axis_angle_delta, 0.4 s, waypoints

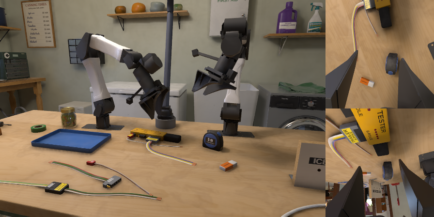R 161 -23 102, 18 55 -82, -96 28 -2, 61. L 208 155 215, 1 -42 -91, -75 59 -28, 69. Camera 985 130 333, -96 -14 -24, -15 99 0

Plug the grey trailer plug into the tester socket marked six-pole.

done
